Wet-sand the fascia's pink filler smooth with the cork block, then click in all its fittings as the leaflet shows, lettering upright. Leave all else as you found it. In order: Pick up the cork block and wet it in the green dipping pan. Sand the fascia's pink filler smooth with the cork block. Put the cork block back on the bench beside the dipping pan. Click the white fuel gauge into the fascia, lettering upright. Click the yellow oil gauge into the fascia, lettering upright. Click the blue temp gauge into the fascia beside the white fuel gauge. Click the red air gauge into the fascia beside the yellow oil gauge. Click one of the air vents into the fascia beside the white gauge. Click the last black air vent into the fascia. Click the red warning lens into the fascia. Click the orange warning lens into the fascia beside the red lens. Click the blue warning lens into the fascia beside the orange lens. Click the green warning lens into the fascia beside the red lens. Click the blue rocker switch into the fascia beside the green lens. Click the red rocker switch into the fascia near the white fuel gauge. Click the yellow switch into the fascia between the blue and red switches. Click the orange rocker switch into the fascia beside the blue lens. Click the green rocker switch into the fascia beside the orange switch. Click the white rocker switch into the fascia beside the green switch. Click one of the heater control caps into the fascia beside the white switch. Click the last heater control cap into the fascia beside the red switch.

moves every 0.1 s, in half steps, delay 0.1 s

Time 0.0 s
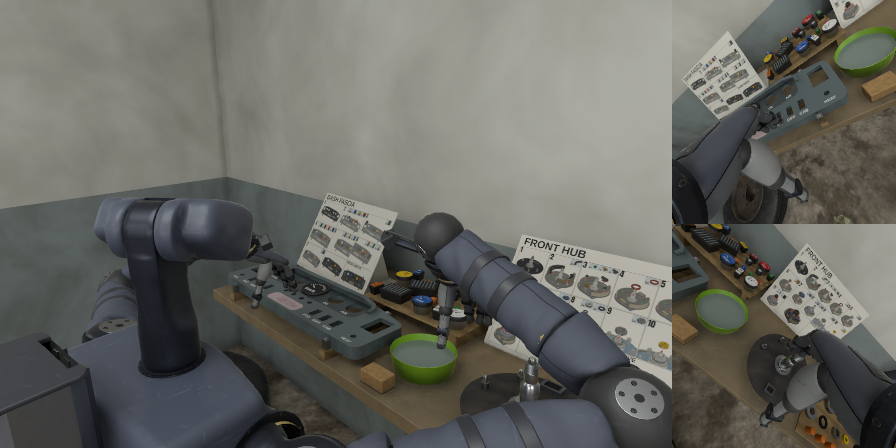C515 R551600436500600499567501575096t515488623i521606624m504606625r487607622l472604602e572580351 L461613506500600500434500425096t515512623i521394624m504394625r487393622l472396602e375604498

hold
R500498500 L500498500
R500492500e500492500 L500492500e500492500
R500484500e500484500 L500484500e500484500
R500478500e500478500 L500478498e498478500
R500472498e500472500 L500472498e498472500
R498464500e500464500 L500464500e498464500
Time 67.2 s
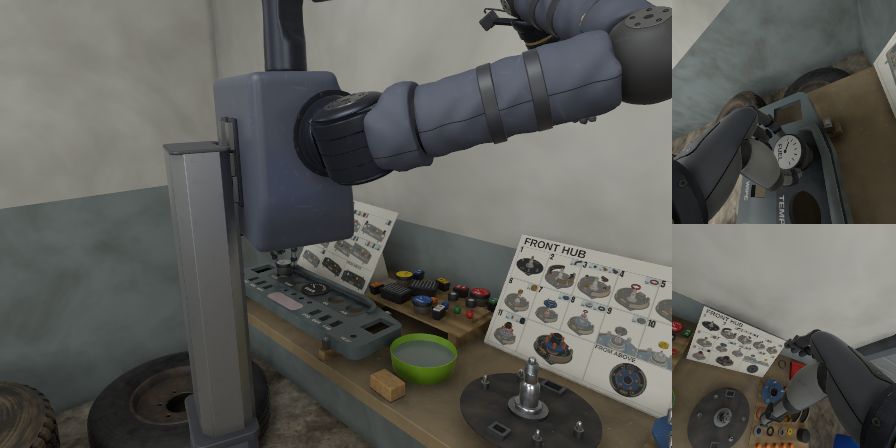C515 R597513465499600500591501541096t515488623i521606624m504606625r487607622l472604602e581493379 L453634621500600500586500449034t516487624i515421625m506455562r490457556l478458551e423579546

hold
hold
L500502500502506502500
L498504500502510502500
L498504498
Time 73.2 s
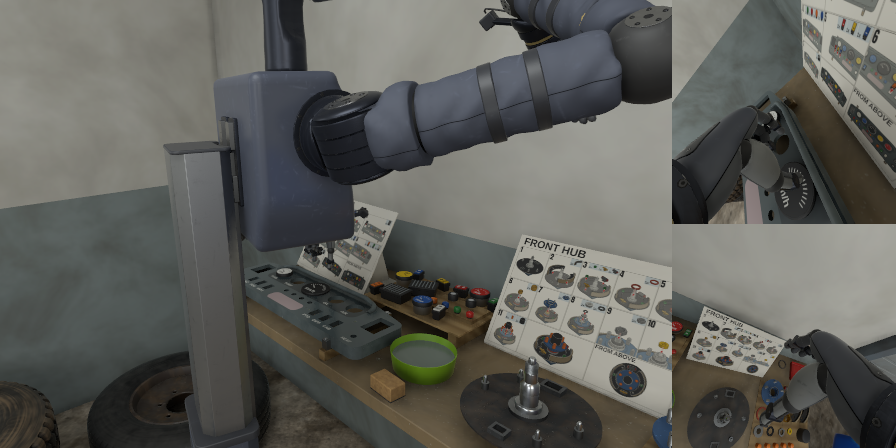C515 R597513465499600499591501541096t515488623i521606624m504606625r487607622l472604602e581493379 L491627596492600501554505416044t515493624i515413626m506456574r490460566l478461560e432582547

L613500432497534506500
L617500438495534506500
L620500452493536507500e587514513
L621500484493536509500e594502522
L622500518495536506500e599492528
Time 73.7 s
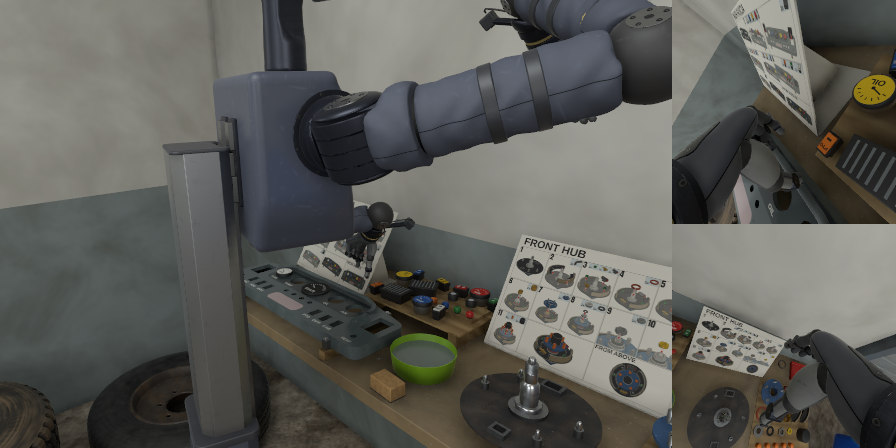C515 R597513465499600500591501541096t515488623i521606624m504606625r487607622l472604602e581493379 L523627582484599501523504403044t515493624i515413626m506456574r490460566l478461560e456587550

L615500551494532504500e593482532
L602502572494528504500e587474533
L584504571494522502500e575470528
L565508559494518502500
L535516537498510500500
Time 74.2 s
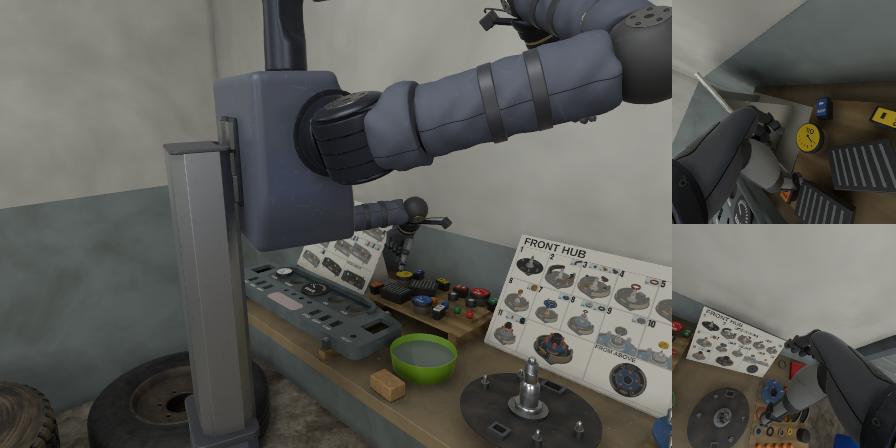C515 R597513465499600499591501541096t515488623i521606624m504606625r487607622l472604602e581493379 L549627598478598500499500400044t515493624i515413626m506456574r490460566l478461560e479580557

L511524515500504498500
L500518502
hold
L498502500
hold
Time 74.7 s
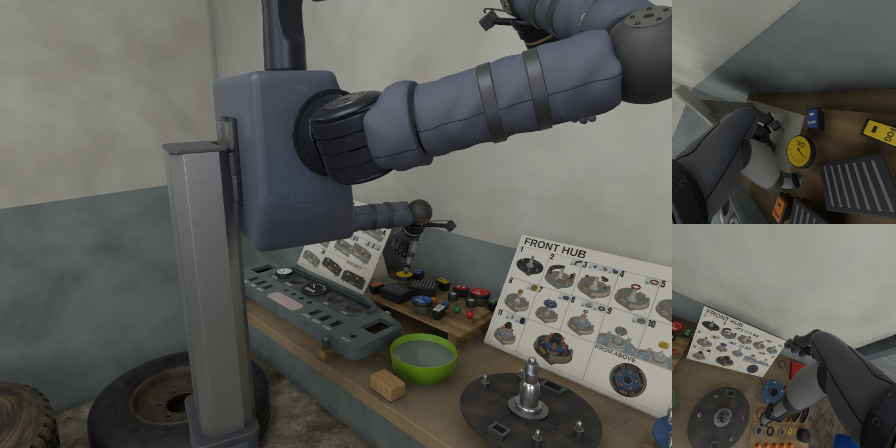C515 R597513465499600500591501541096t515488623i521606624m504606625r487607622l472604602e581493379 L550631599479598500497500400044t515493624i515413626m506456574r490460566l478461560e480580557

hold
hold
L498512502
L498524504500498500500
L500530504
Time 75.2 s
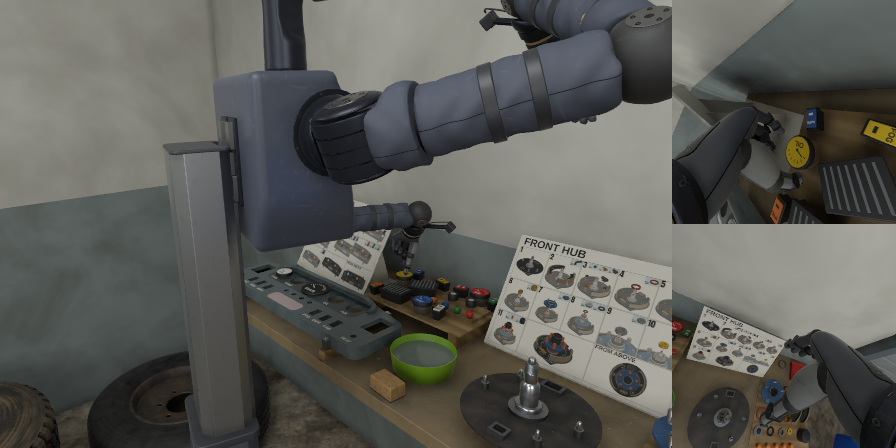C515 R597513465499600500591501541096t515488623i521606624m504606625r487607622l472604602e581493379 L550633600479598500498500400044t515493624i515413626m506456574r490460566l478461560e480580556

L502528502
L500522500
L500514500
L498508500
hold
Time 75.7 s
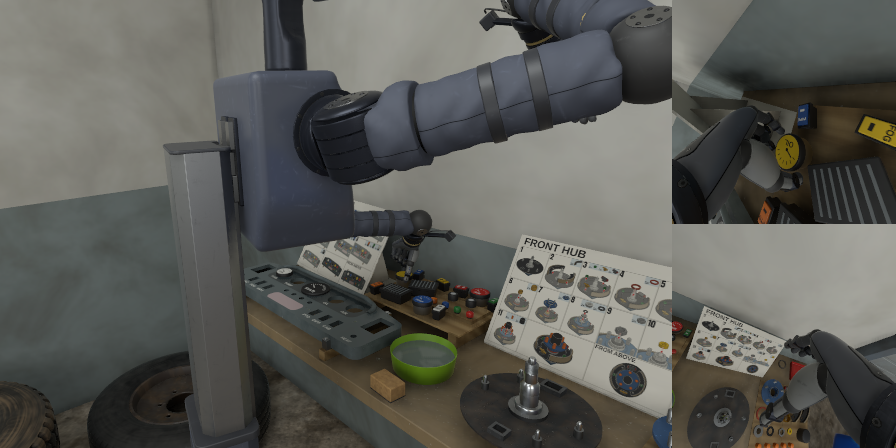C515 R597513465499600500591501541096t515488623i521606624m504606625r487607622l472604602e581493379 L550639600479598500498500400044t515493624i515413626m506456574r490460566l478461560e482581555

hold
Lt500497500i500503500
Lt500490500i500510500
Lt500494500i500506500m500500499r500500499l500500499
Lt500499500i500501500m500501500r500499500l501500500
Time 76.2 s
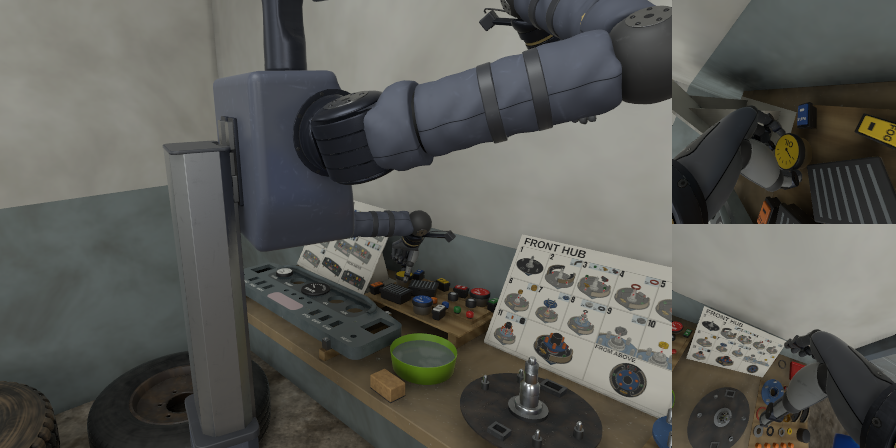C515 R597513465499600500591501541096t515488623i521606624m504606625r487607622l472604602e581493379 L550639600479598500498500400035t515488625i515419626m506456574r490460566l478461560e481581555

Lt500496499i500506499
Lt501484498i501518497m500500497r500500498l500500498
Lt502473495i503527494m500500497r500500497l500500497
Lt502472495i503527494m500500497
Lt502469494i503529493m500500497r500500497l501499497
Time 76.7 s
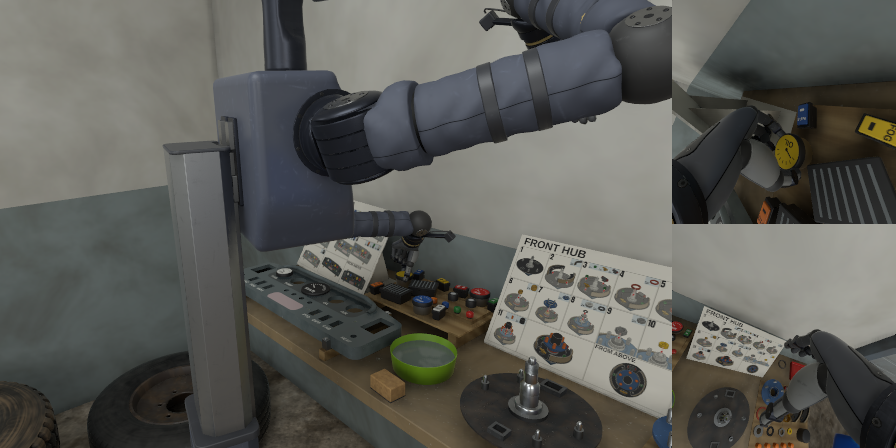C515 R597513465499600500591501541096t515488623i521606624m504606625r487607622l472604602e581493379 L550639600479598500498500400032t515487624i516422625m506457571r490460563l479461557e481581555

Lt502470494m500500497r500500497
Lt502472494i503527494m500500497l501499498
Lt502475495i503525495m500500497r500500497l500500498
Lt502477496i502522496m500500497l500500498
L500494500t501480497i501521497m500500497r500499497l500500498
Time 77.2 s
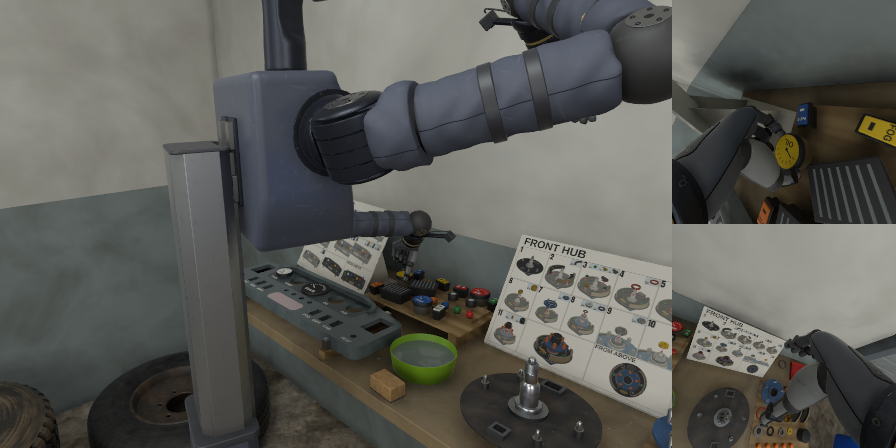C515 R597513465499600500591501541096t515488623i521606624m504606625r487607622l472604602e581493379 L550639600479598500498500400032t515486624i516421625m506457566r490460559l479460553e481581555

L500472500t501481497i501520497m500500497l500499498
L498450498500504500500i502519497m500499498r500499498
L487440493498518498500t501483498r500499498
L477442486494536495500i502518497m500499499l500499499
L466462481489552493500m500499499r499499499
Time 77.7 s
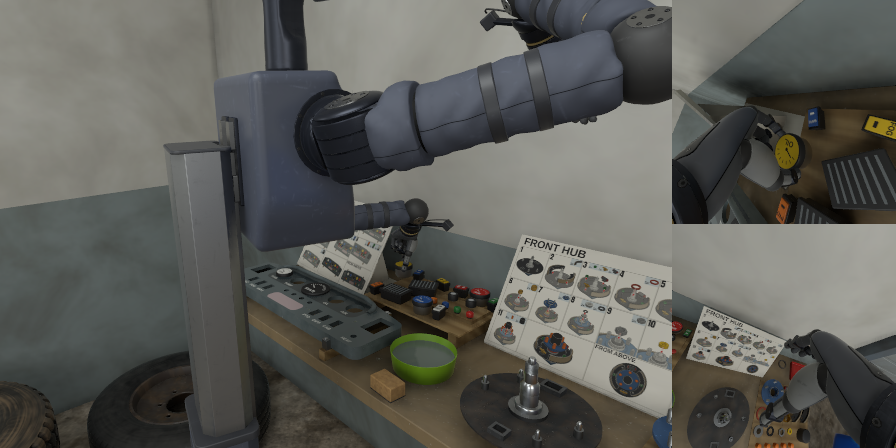C515 R597513465499600500591501541096t515488623i521606624m504606625r487607622l472604602e581493379 L548627599481598501484498401033t515487625i515421626m506456563r490458556l478459551e473580559

L458486477487562493500t501482497e393482535
L456498478489566491500t502480497i502519497e389470535
L458500475489566491500r500499500e392458533
L460500473489566491500i502520496e401446534
L460500475491568491500t501479496i501521496
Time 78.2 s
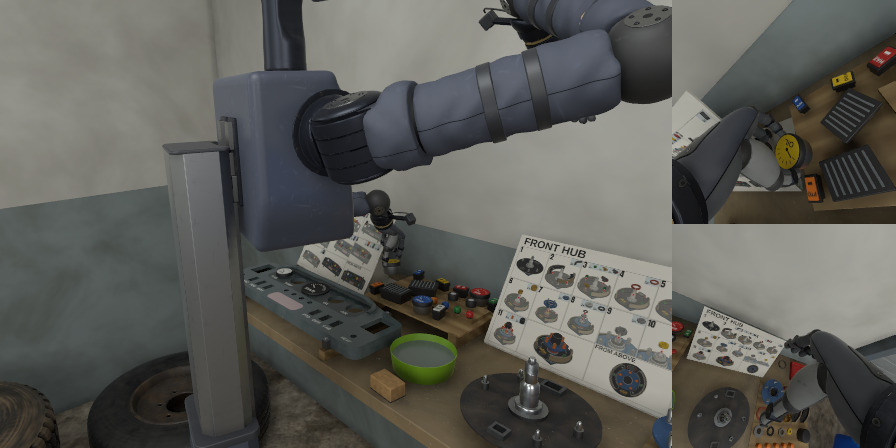C515 R597513465499600500591501541096t515488623i521606624m504606625r487607622l472604602e581493379 L537625592489599501430493429034t515487624i516421626m506455563r490457556l478458551e444571568

L460500475493568491500
L458500477493566491500t502478496
L458500477495566490500t502479497
L460500477495566490500
L462500479495562492500t501481497i502519497
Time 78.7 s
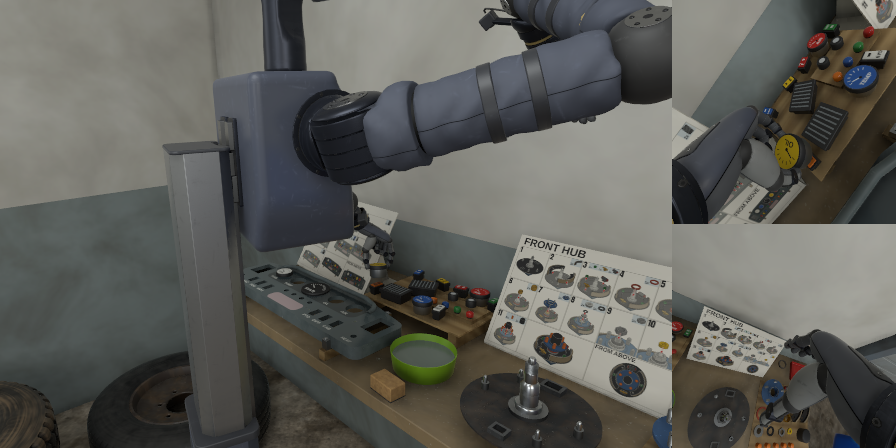C515 R596513465499600500591501541096t515488623i521606624m504606625r487607622l472604602e581493379 L526625585497600501401497484034t515487624i515422625m506455563r490457556l478458551e429548579

L466500483497554492500i502518497
L469500485499550492500t500482497
L469500487501550492500
L469498487501550494500e486494495
L464500483501554494500t501481497e479514486
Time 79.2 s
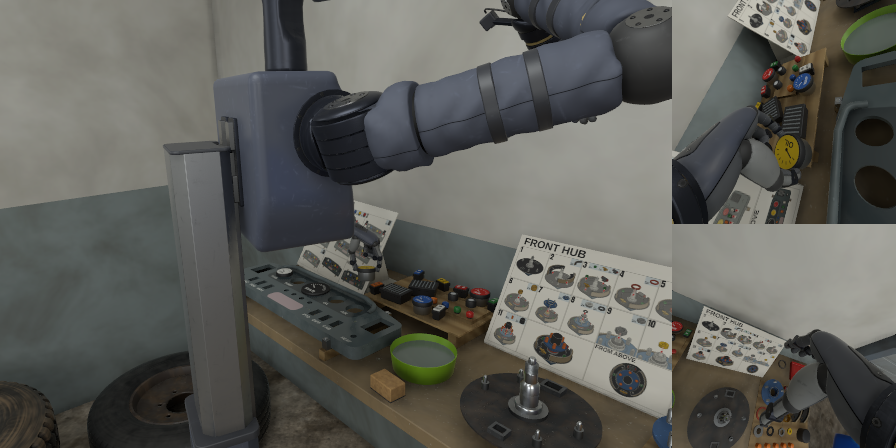C515 R597513465499600500591501541096t515488623i521606624m504606625r487607622l472604602e581493379 L518625581504600501406503533034t515487624i515422625m506455563r490457556l478458551e428535584

L460500477501562492500
L460498477503566490500
L460500475505568490500
L460500475507568491500
L460500475509568493500t502480497i503519497
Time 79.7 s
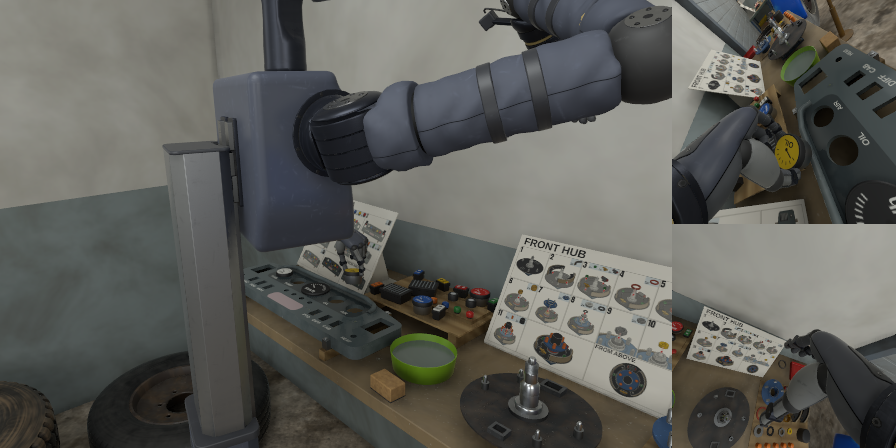C515 R597513465499600500591501541096t515488623i521606624m504606625r487607622l472604602e581493379 L507625574513599500442508581034t515487624i515421625m506455563r490457556l478458551e424539581

L458502477511566493500
L458504477511566491500
L462514479509560493500t502478497i501521496
L468528481510550495500i501522496
L481534488506532498500
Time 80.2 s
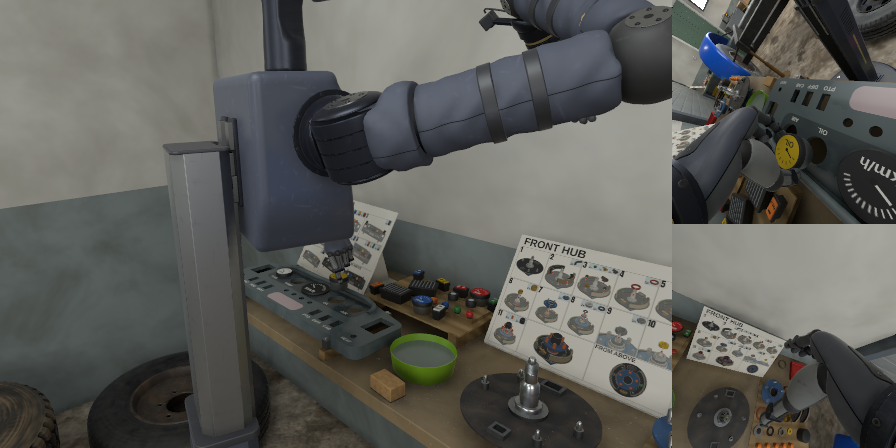C515 R597513465499600500591501541096t515488623i521606624m504606625r487607622l472604602e581493379 L497629569520598500495501600034t515487624i515422625m506455563r490457556l478458551e425540580

L494532497i502521496
L500520500500502500500t502479497i502520496
hold
Lt502480497i502519497
hold
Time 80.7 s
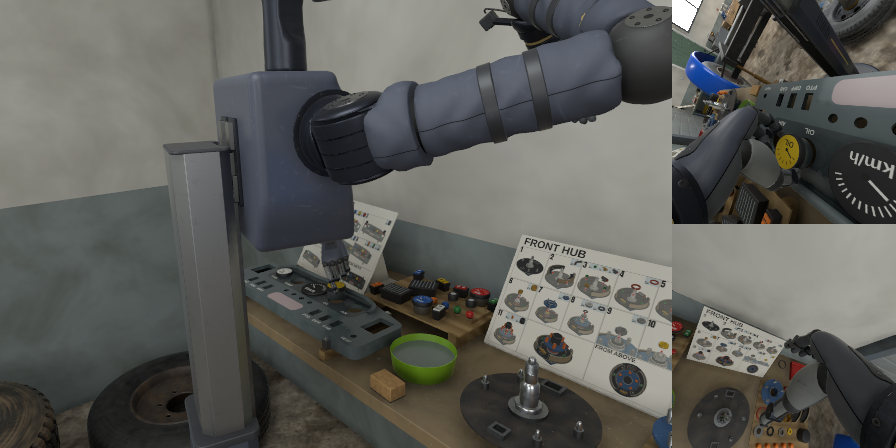C515 R597513465499600499591501541096t515488623i521606624m504606625r487607622l472604602e581493379 L496633568521598500501500600034t515487624i516422625m506455563r490457556l478458551e425545579

hold
L500504498500498500500
L500508496502494502500t502479497i501520496
L498508496
L498508498500498500500
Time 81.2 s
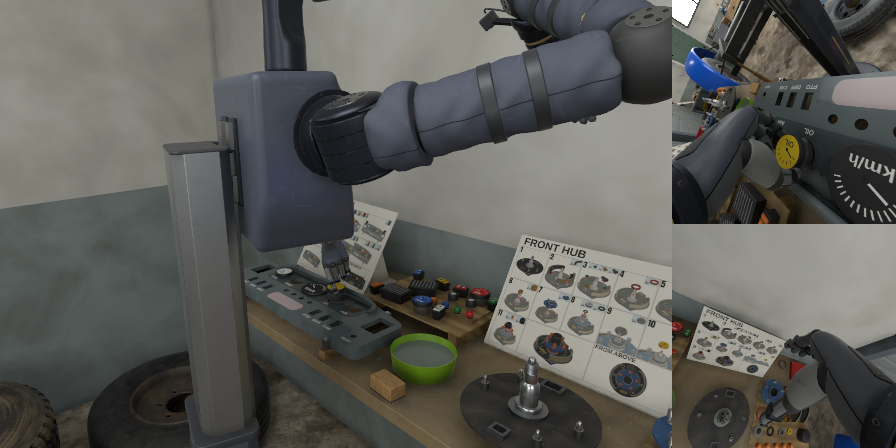C515 R597513465499600499591501541096t515488623i521606624m504606625r487607622l472604602e581493379 L496634568520598501498499600034t515487624i515422625m506455563r490457556l478458551e425545578

L500512500
L502518500
L500522500t501480497i501519497
L500522500
L500516500
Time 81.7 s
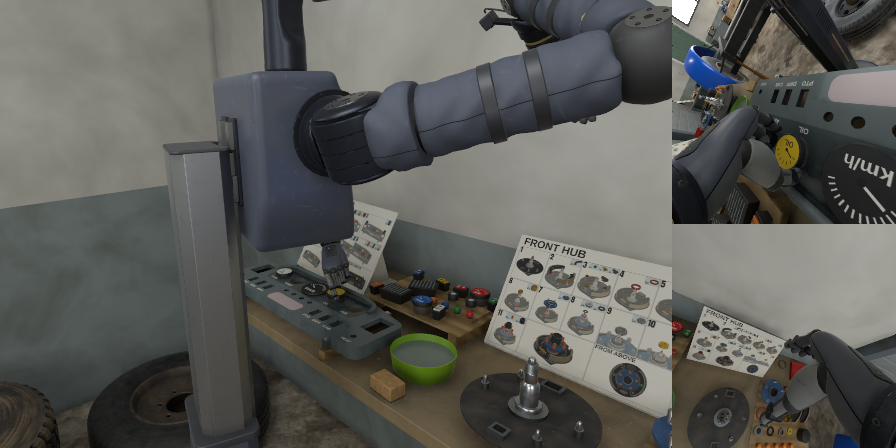C515 R597513465499600500591501541096t515488623i521606624m504606625r487607622l472604602e581493379 L496640568520598501498500600034t515487624i514421625m506455563r490457556l478458551e426550577

L500510500t501482497i502518497
hold
Li503517497
hold
Lt500481497i502518497
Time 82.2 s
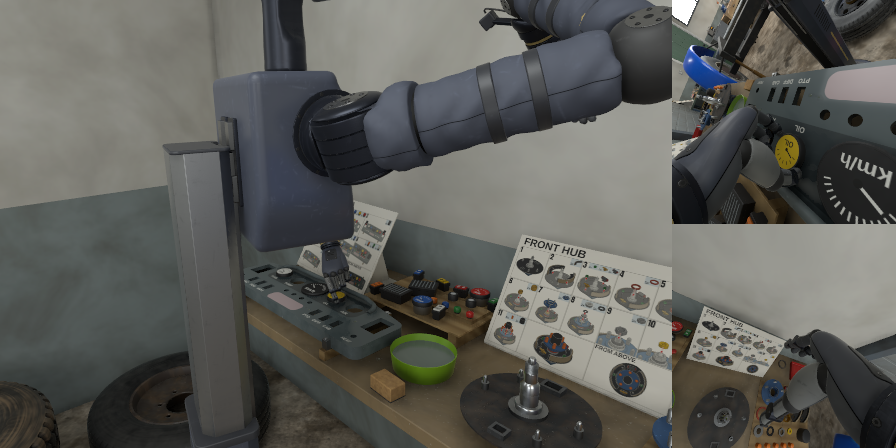C515 R597513465499600500591501541096t515488623i521606624m504606625r487607622l472604602e581493379 L496641568520598501498500600034t515487624i515421625m506455563r490457556l478458551e426551576

L498502500t500482497
Lt500492499i500508499
Lt501500500i501500500
Lt501502500i501498500
Lt501503500i501497500
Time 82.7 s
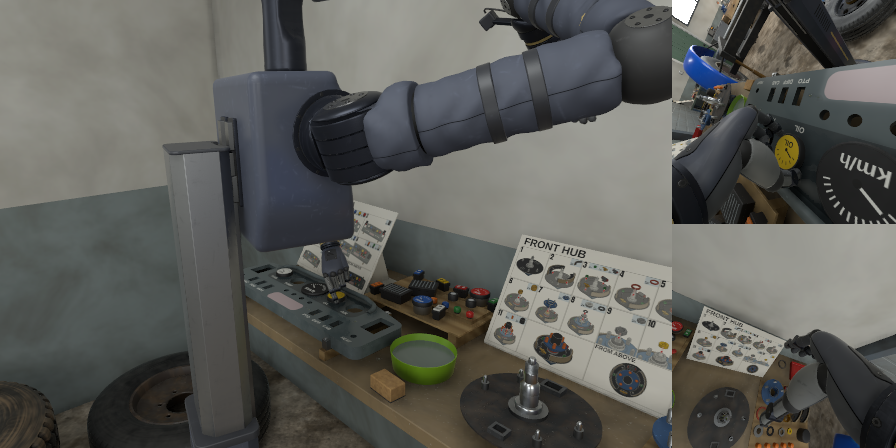C515 R597513465499600500591501541096t515488623i521606624m504606625r487607622l472604602e581493379 L496641568520598501498500600036t515489624i515420625m506455563r490457556l478458551e426551576

Lt500504500i500496500
Lt500504500i500494500m500501504r500501502l500501501
Li500493500m500501506r500502506l501502505
Lt500501500i500494500m500500506r500501504l500502504
Lm500500506r500503504l501502504
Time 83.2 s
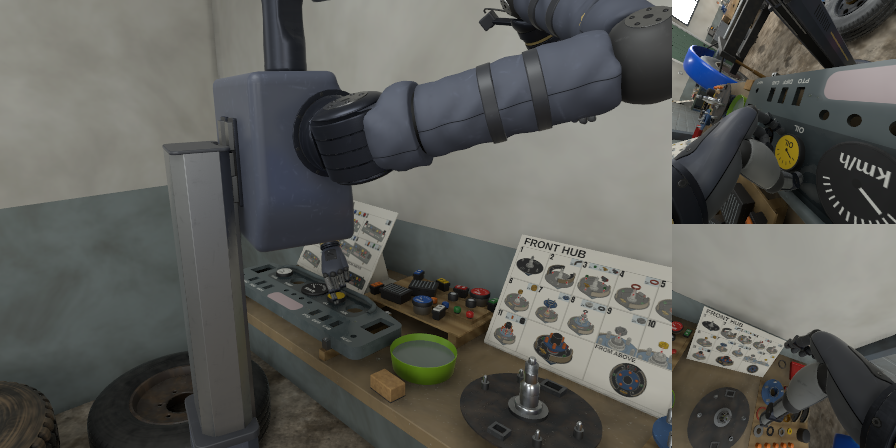C515 R597513465499600500591501541096t515488623i521606624m504606625r487607622l472604602e581493379 L496641568520598501498500600043t515493624i515413625m506456568r490459560l478460555e426551576

Li501497500m500500505r500502504l501502503
L500484498m500501504l501501503e499482510
L500464498i501499500e495464516
L502466500501500506500i500502500m500500501r500499502l500500501
L504486502499500512500t500498500m500500501l500499502
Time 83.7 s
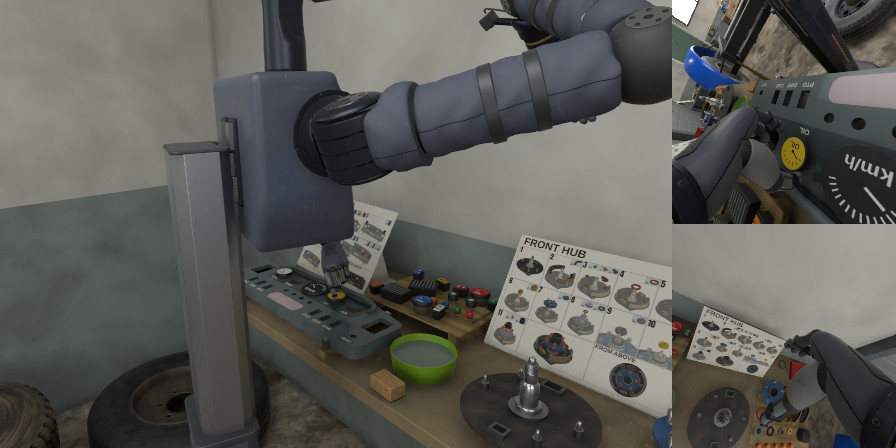C515 R597513465499600500591501541096t515488623i521606624m504606625r487607622l472604602e581493379 L496636568518598501498499600044t515493624i516411625m506457574r490461565l479462558e426546578

L504500502499500516500t499490500i499511500
L504502502500500518500t500488500i500513500
L504502502500500518500t500489500i500513500
L504502502500500518500t500491500i500510500
L504502502499500512500t500494500i500504500
